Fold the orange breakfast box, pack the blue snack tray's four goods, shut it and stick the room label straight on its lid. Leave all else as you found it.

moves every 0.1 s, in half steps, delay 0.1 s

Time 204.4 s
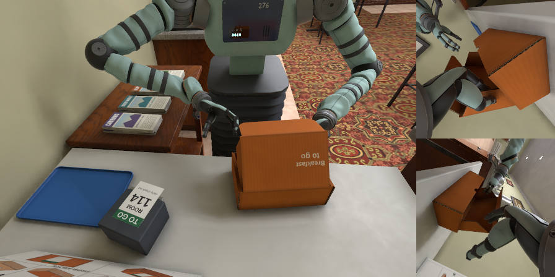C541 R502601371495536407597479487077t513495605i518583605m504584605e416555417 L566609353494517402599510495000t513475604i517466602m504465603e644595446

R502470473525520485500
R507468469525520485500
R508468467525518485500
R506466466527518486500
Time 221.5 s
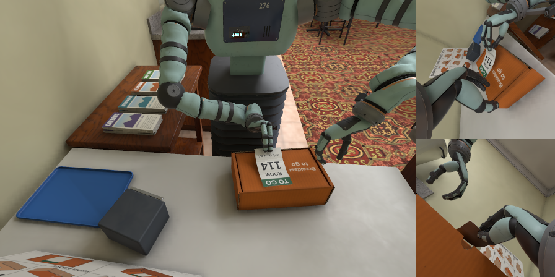C541 R537609360500537407501407463000t512533603i518541605m503543604e467588406 L569605345500598479599503514035t513485605i518437606m504437605e647541398

R501498505500510500500 L399506474
L398506475
L400506476
L406508478
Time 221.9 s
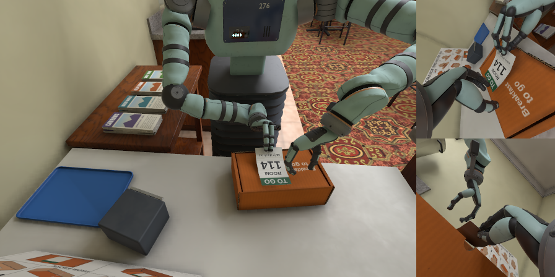C541 R537609361496537407500407463000t512533603i518541605m503543604e469590407 L548607339501598480599502514035t513485605i518437606m504437605e630546386

L434520486
L464532494
L486532501
L496524502
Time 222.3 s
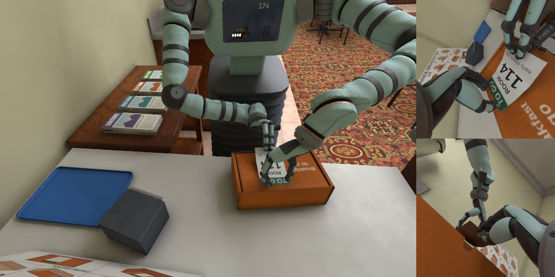C541 R537609361496537407500407463000t512533603i518541605m503542604e469590407 L538613336500598479599503514035t513485605i518438605m504437605e621551383

L501516503
L502514501501502498500t500499500
Lt501499500
L500514500
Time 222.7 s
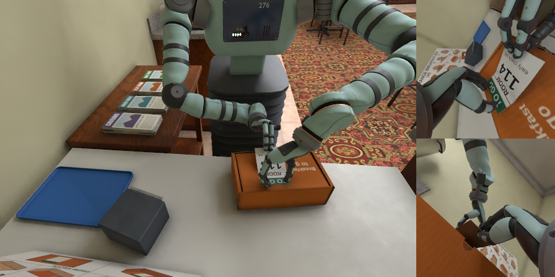C541 R537609361496536407500407463000t513533604i518541605m503542604e469589407 L538614337500598479599502513035t512485604i517438605m504437605e621552383

Rt504510496i499492497m500498499 Li500498500
Rt501504499i500497499m500499500 Lt501498500
Rt500499500i500501500m500501500
Rt500499500m500501500
Rt500498500i500505501m500502500
